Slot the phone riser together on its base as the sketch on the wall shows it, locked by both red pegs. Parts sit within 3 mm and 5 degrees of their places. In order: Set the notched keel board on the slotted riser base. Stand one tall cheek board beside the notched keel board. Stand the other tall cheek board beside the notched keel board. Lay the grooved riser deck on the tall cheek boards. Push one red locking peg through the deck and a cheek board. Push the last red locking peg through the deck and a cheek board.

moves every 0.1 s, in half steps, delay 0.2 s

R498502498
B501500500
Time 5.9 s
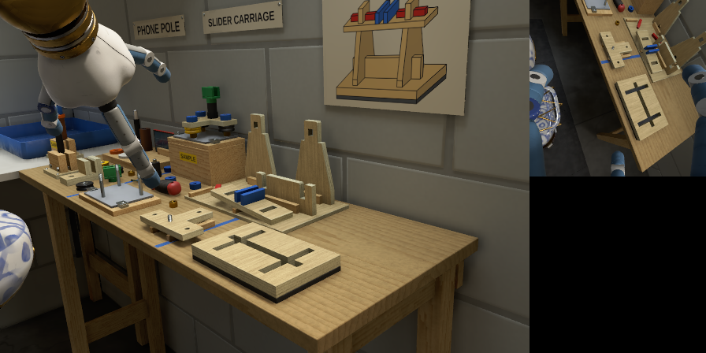C516 R458523389502566575600501497142t500418647i571541647m429541647e401435378

B508499500
B519499500
B530499500
B537499500
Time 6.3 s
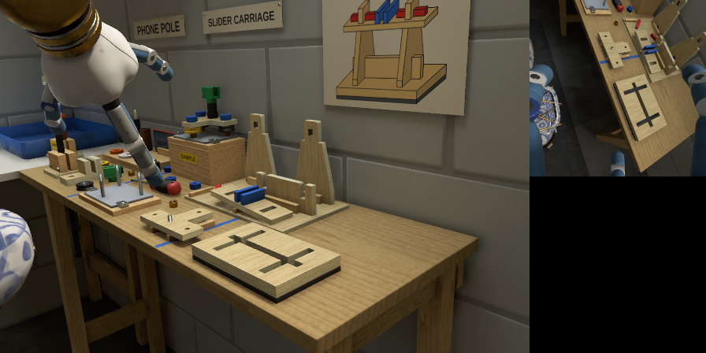C516 R460523390502566575600500497142t500418647i571541647m429541647e404435379

B538498500
B535498500
B529499500
B520500500
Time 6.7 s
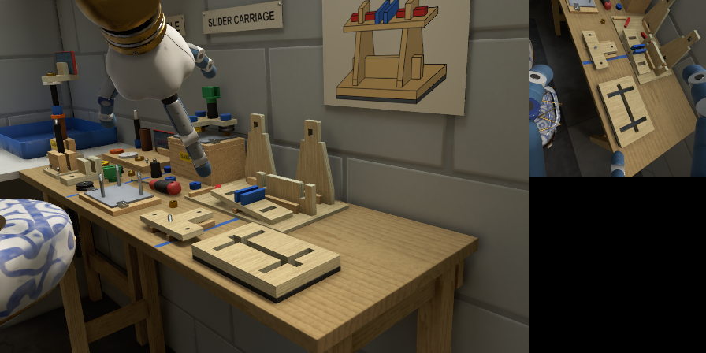C516 R471523399501566575600501497142t500418647i571541647m429541647e415435387

B509500500
hold
hold
hold
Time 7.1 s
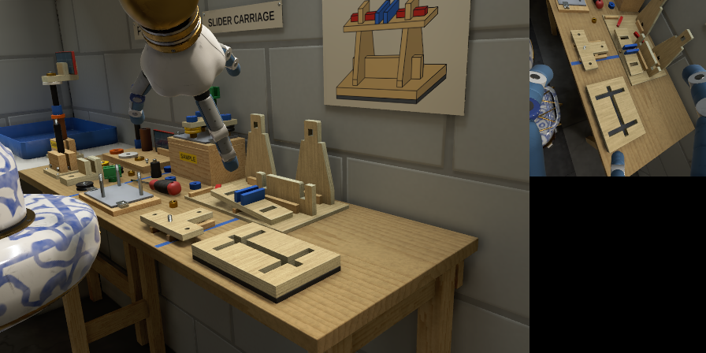C516 R479523404501566575600501497142t500418647i571541647m429541647e423435392

hold
R514492531496490498500t500505500i496498500m504498500
R529484563492480497500t500510500i491495500m509495500
R542492588487472495500t500511500i490494500m510494500
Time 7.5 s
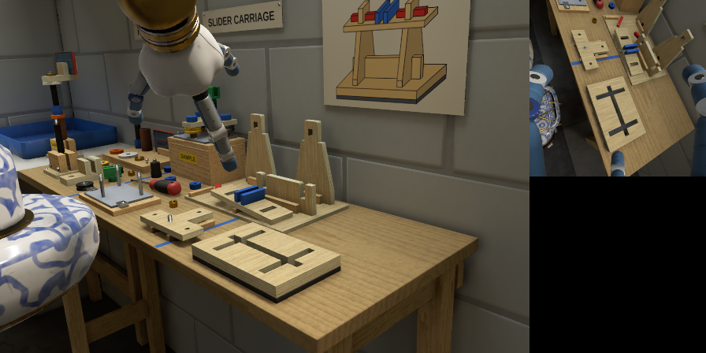C516 R479523404501566575600501497142t500418647i571541647m429541647e423435392

R548504601487470495500t500510500i491495500m509495500
R550516605487470493500t500507500i491495500m509495500
R549524607489470493500t500505500i491495500m509495500
R549532607489470493500t500505500i491495500m509495500
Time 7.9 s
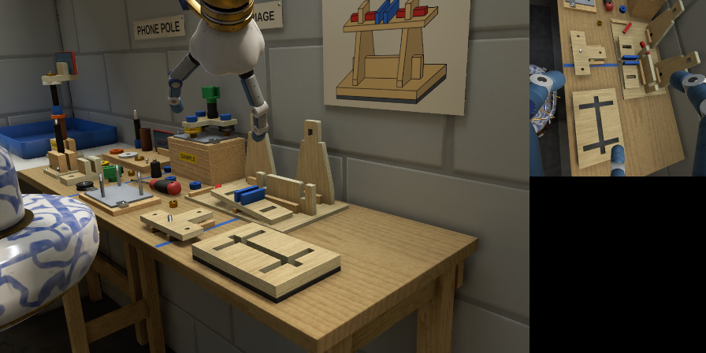C516 R488521424487573567598499520119t500432647i559534647m441534647e426436397

R548538605489472493500t500506500i491495500m509495500
R548544603491472491500t500507500i491495500m509495500
R546548601491472491500t500508500i491494500m509494500
R545554597493474491500t500508500i490494500m510494500
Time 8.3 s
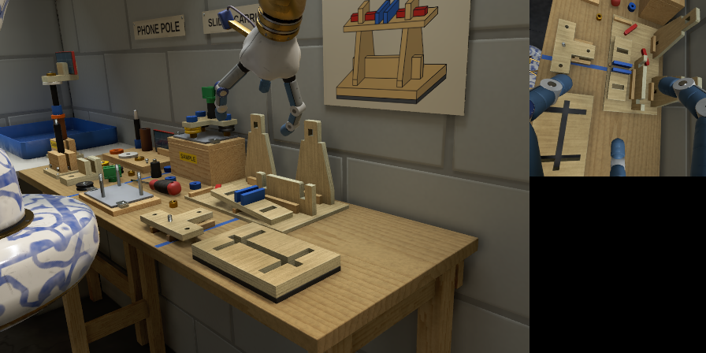C516 R497528447477579556591497542098t500439647i548528647m452528647e438442407

R543560594493476491500t500508500i490494500m510494500
R538562584493480493500t500508500i489494500m511494500
R530562569495484493500t500509500i489494500m511494500
R515562545497490494500t500512499i490494499m510494499
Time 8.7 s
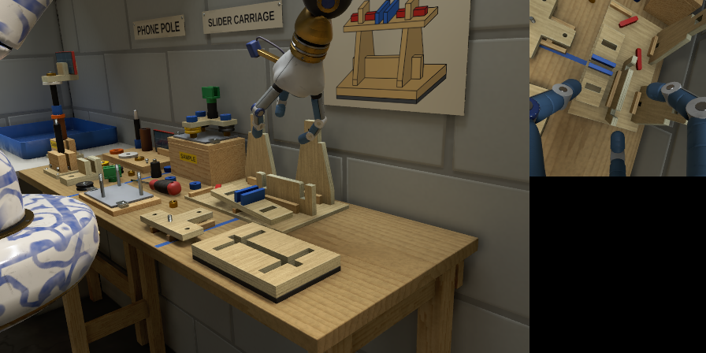C516 R506540468471584546580496559073t500449647i536521647m464521647e452453418

R502554520t500512499i495497499m505497499
R499532506t500512500i497498500m503498500
R500512500t500502500i496498499m504498499
Rt500511497i482490493m518490493
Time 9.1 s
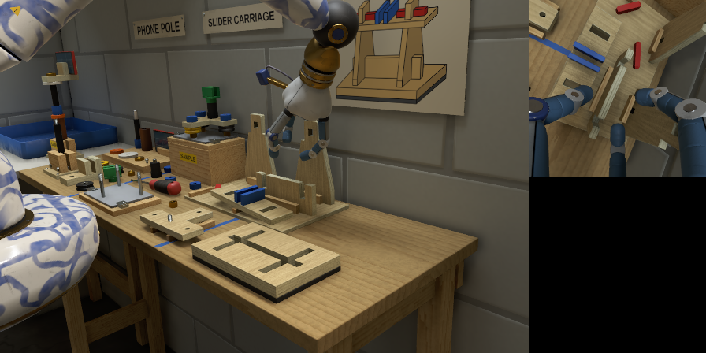C516 R509551477470586542576495564048t500463646i526515646m474515646e459463426

Rt500504500i499500500m501500500
Ri504502502m496502502
Rt500500501
Ri504502501m496502501
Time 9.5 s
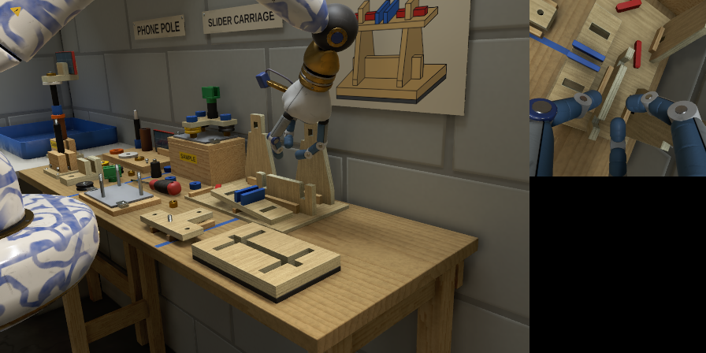C516 R509552477471586542577495564027t500472645i516510643m484510643e459463426

R500504500t500501500
hold
hold
hold
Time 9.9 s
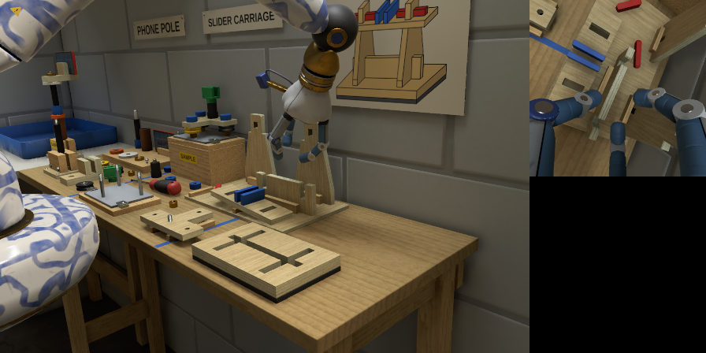C516 R509552477471586542577495564040t500472646i524514647m476514647e459463426

R495528513502498500500
R491552525506498501500
R493556523
R495546511
R494542505
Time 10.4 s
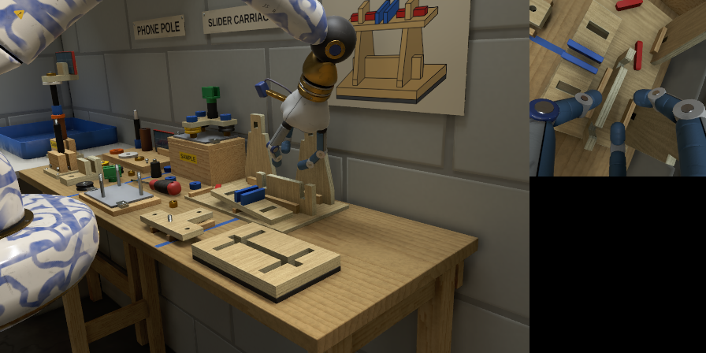C516 R508558480470585544576494565040t500472646i524514647m476514647e461466427

R494540503e503510510
R494530499e499506508
R494520499
R498512498
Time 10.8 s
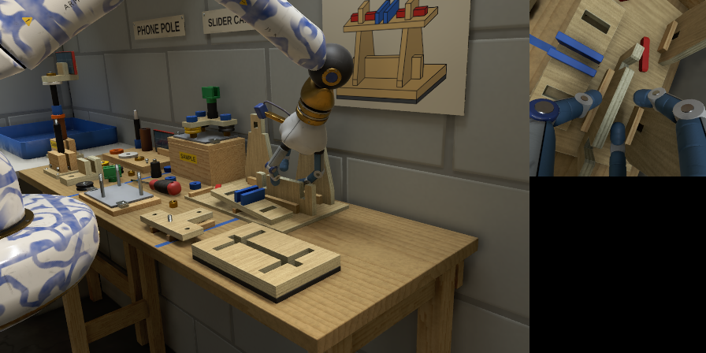C516 R507567481470584544576493565040t500472646i524514647m476514647e463470429

hold
hold
hold
Rt500513502i491495502m509495502
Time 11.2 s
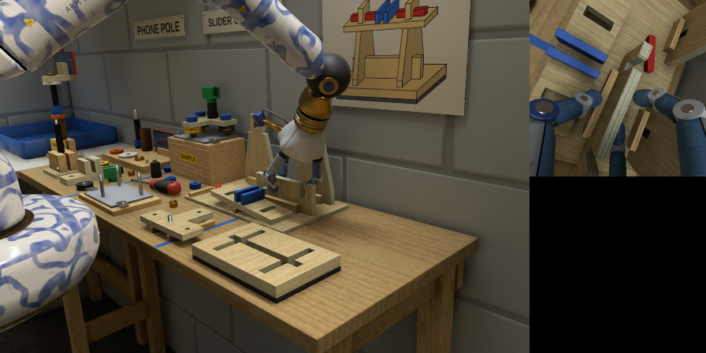C516 R506570481470584544576493565040t500472646i524514647m476514647e463471429

Rt500514501i488493498m512493498
Rt500516499i486492497m513492497
Rt500514497i485491494m515491494
Rt500521493i486491494m514491494
Rt500523491i487489493m514489493
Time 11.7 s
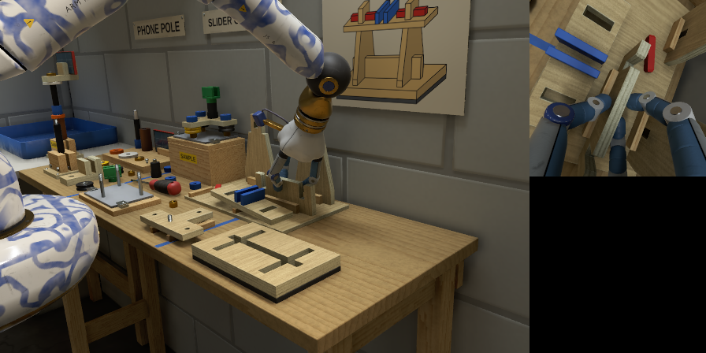C516 R506569481470584544576493565017t500484648i514509646m485509646e463471429

Rt500526487m513485491
Rt500529481m511485491
Rt500532477i491488493m510484491
Ri492488494m509484492
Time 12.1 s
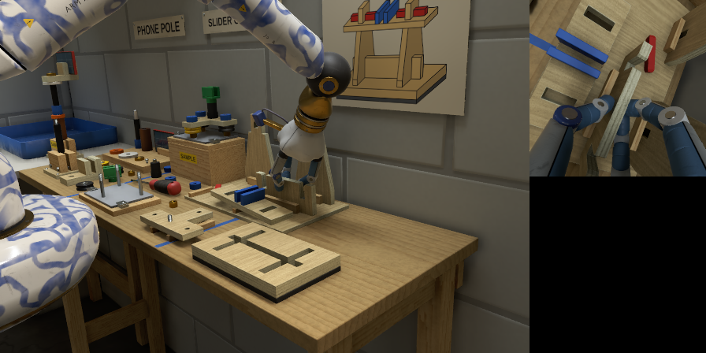C516 R506569481470584544576493565009t500488649i508510646m493510645e463471429

hold
hold
R502480500
R502460498
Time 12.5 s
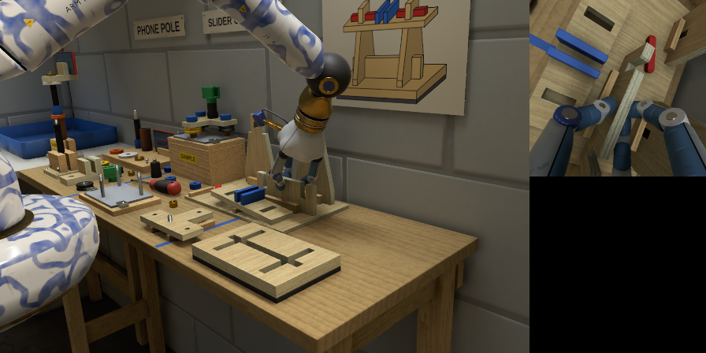C516 R506569481470584544576493565009t500490647i507513646m492512646e463471429

R500450496
R499446492
R495438472496500502500
R490432447494500505500
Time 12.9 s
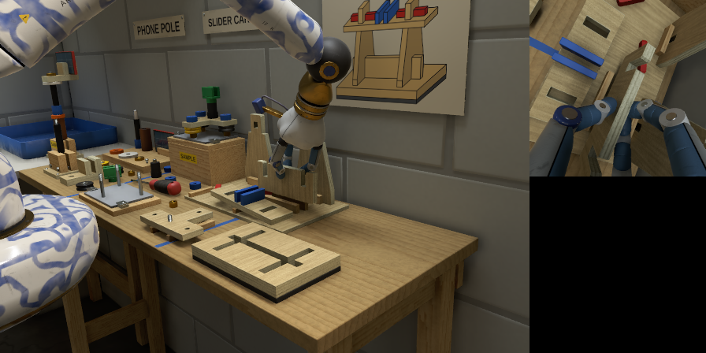C516 R506563481470584544576493564009t500491647i507513646m492512646e461467428

R484444417493500505500
R482464395491500507500
R481488385489498507500
R478506382489498507500
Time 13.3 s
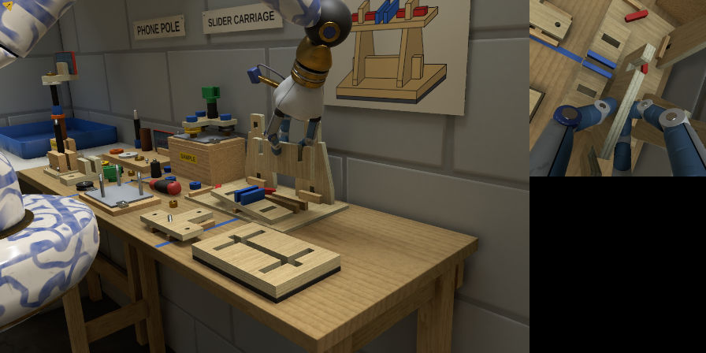C516 R504548469469585541576497564009t500491647i507513646m493512646e455458422

R479520384489500507500
R479528384489500505500
R479530386489498505500
R480532396488498503500
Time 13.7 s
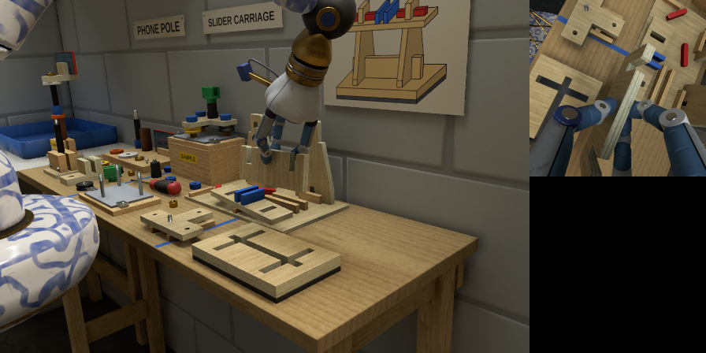C516 R500548444465587535576505564009t500491647i507513646m493512646e453453414

R488540431492500503500
R494544468e516514502
R497530490
R498512498
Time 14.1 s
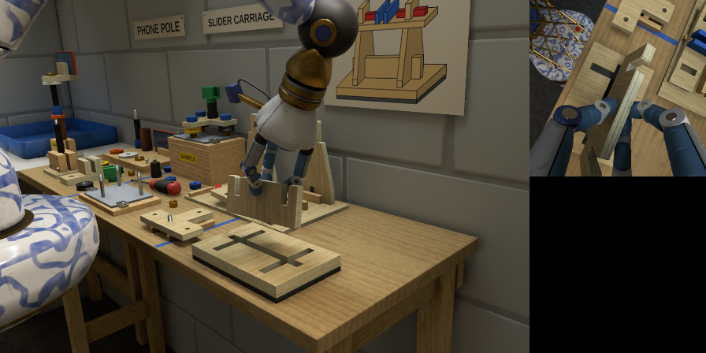C516 R497555423463588529576511564009t500491647i507513646m493512646e455453409

hold
hold
R504518502498500498500
R506532501496500498500
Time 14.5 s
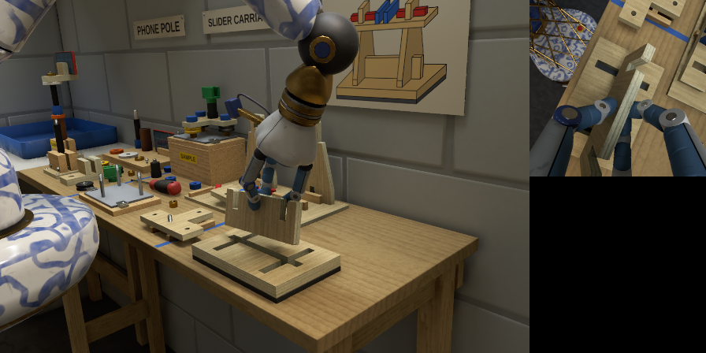C516 R496559422462588529576512564009t500491647i507513646m493512646e456455410

R504530502
R502518502
R502510502
R504506502
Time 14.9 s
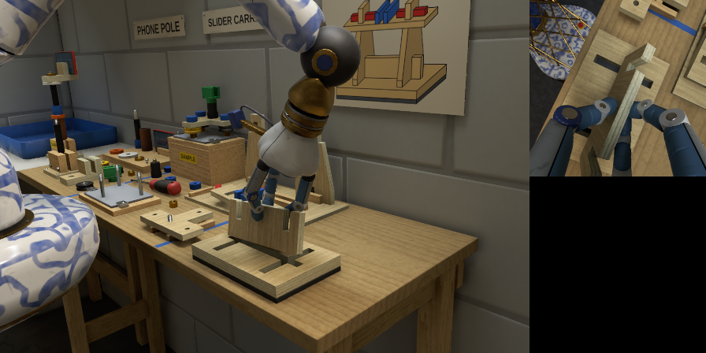C516 R497564422463589527576513564009t500491647i507513646m493512646e458457411

R504504504
R502502504502500498500
R498502500505500493500
R496504496507500491500
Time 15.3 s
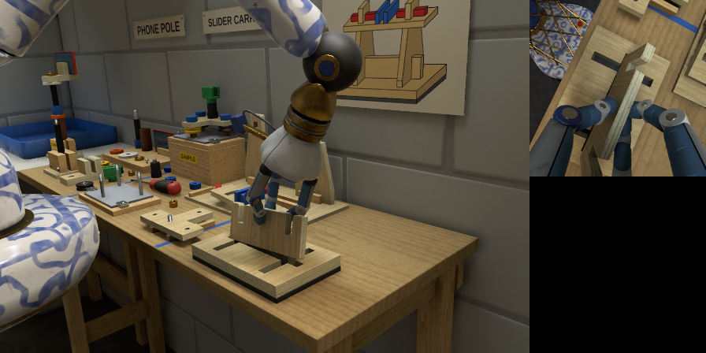C516 R498565422463589527576513564009t500491647i507513646m493513646e459458411

R493504495509498491500
R493504495509498489500
R493504495509500489500
R494504497509500491500
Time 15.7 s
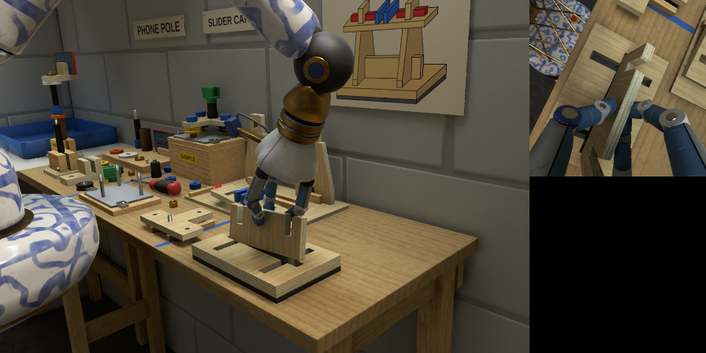C516 R497565422467589531576505565010t500491647i507513646m493513646e458456409

R496504496
hold
R500502500
hold
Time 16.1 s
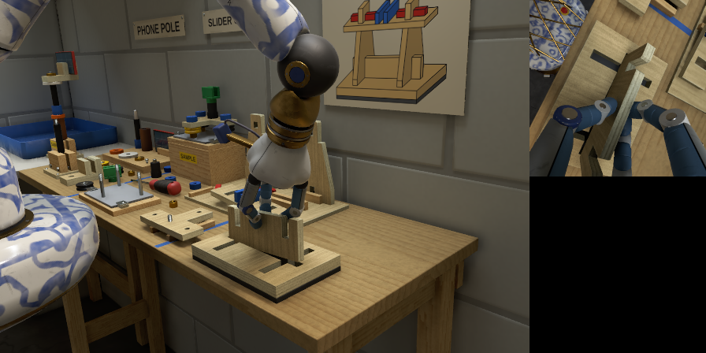C516 R496566421473589536576497565010t500491647i507513646m493513646e456454406

R500502500502500498500
R496504500506500495500
R492506499509500493500
R494508497509500493500
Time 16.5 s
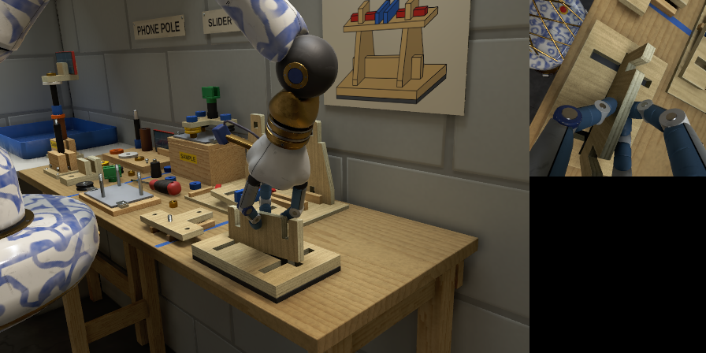C516 R496566421474589537576495565010t500491647i507513646m492513646e456454406

R496508496507500493500
R498512498506500497500
R500514498506500503500
R504518496507500507500
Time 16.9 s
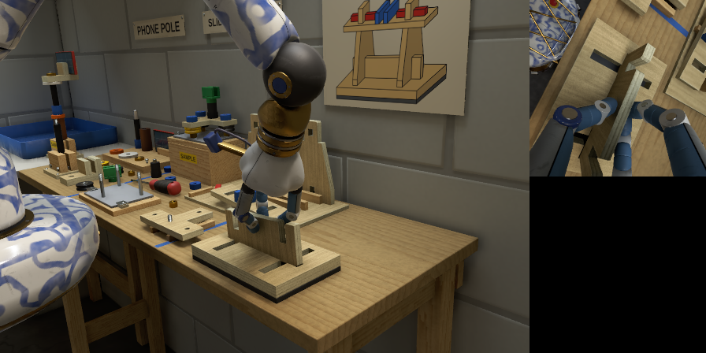C516 R495567421479588542576487564010t500491647i507513646m493513646e455453403

R504518496507500507500
R502512498
R500504500502500500500
hold
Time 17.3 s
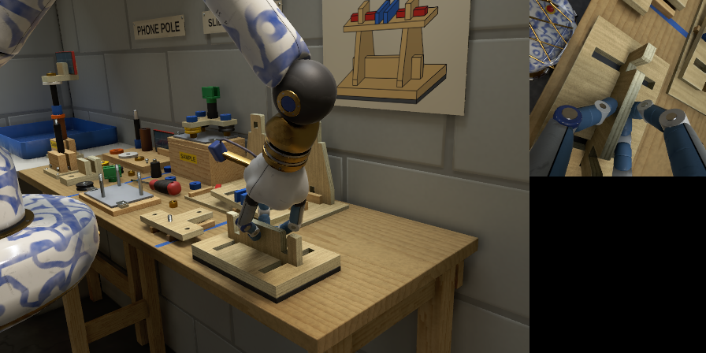C516 R496570420474585546576488564010t500492647i507514646m493513646e459457400

hold
Rt500488498i509505499m491505499
Rt500486500
Rt500487499i509505499m491505499
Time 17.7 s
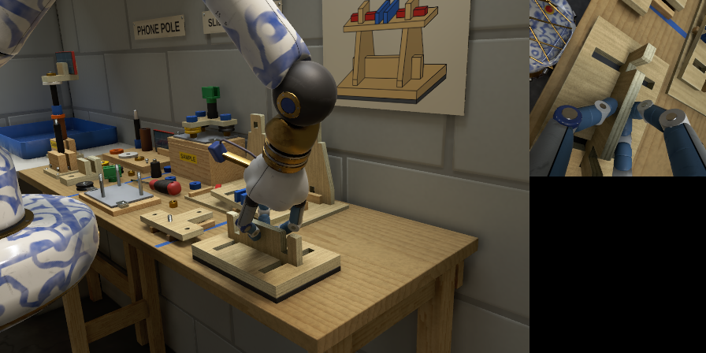C516 R496570420475585547576487564010t500491646i507514646m493513646e459457400

Rt500480502i510504501m490504501
Rt500477502i507499502m494499502
Rt500475502i504496502m496496502
Rt500478499i502495501m499495501
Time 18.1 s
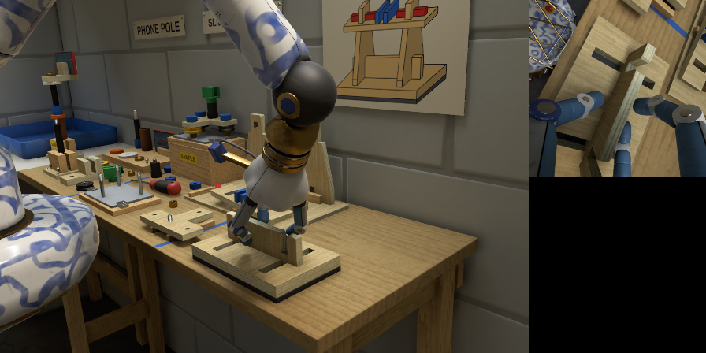C516 R496570420475585547576487564038t500470646i518519645m482518645e459457400

Rt500486499i500496500m500497500
Rm500498500
Rt500498500
R500504500i500499500
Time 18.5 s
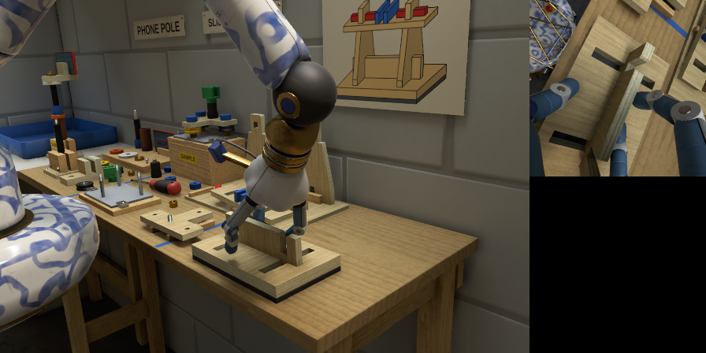C516 R496570420475585547576487564054t500445647i521514646m479513646e459457400

hold
hold
hold
hold
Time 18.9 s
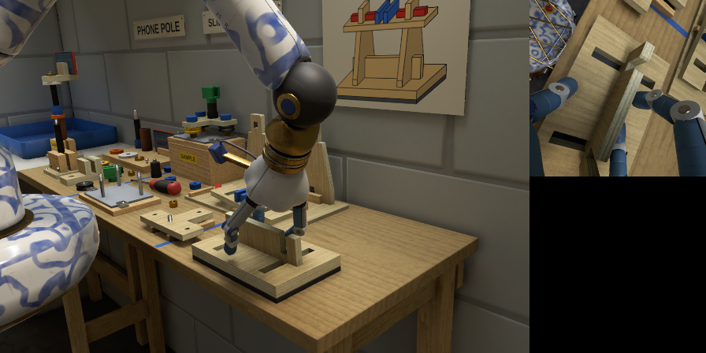C516 R496571420475585547576487564054t500444647i521513646m479513646e459457400

R500478500
R500456500
R500446504500504502500
R505446511500510502500
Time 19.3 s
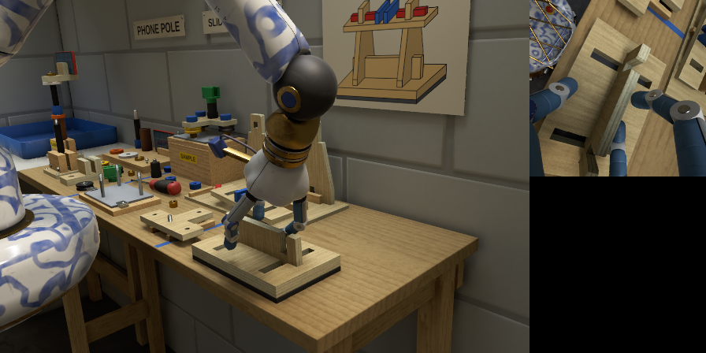C516 R496567420475585547576487564054t500444647i521513646m479513646e458456400

R511444529504526504500
R518442548507542505500
R521448560507552507500
R524454568509556507500
